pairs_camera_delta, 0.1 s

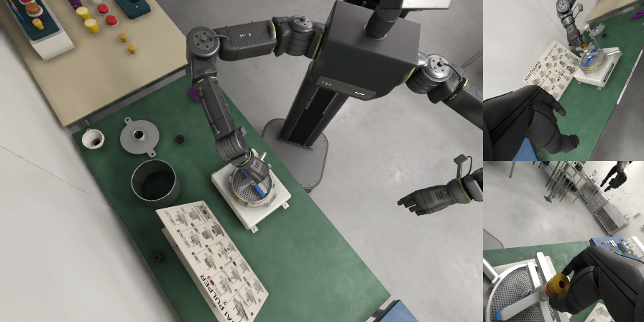R 50 42 917, -9 35 93, 93 36 -4, 17, tips 12 18 104, 13 58 105, 6 37 61, -8 34 54, -18 33 49. L 483 117 791, -8 36 93, 97 -18 15, 22, tips 12 -15 104, 12 -63 105, 5 -36 62, -8 -34 55, -18 -33 50. Base. Camera 1844, 7 -36 -93

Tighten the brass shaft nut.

R: position x=+0 y=-1 z=-1 rotation rx=-2.7 ry=+11.3 rz=+28.2 grip=-16 thumb thumb_x=+2 thumb_y=+18 thumb_z=-5 index index_x=+2 index_y=-17 index_z=-5 middle middle_x=+0 middle_y=+0 middle_z=-3 ring ring_x=+0 ring_y=+0 ring_z=-2 little little_x=+1 little_y=-1 little_z=-1 | L: position x=+0 y=+0 z=+0 rotation rx=+0.0 ry=+0.1 rz=+0.0 grip=+1 thumb thumb_x=+0 thumb_y=+0 thumb_z=+0 index index_x=+0 index_y=+0 index_z=+0 middle middle_x=+0 middle_y=+0 middle_z=+0 ring ring_x=+0 ring_y=+0 ring_z=+0 little little_x=+0 little_y=+0 little_z=+0 | base forward=+0 left=+0 turn_left=+0.0
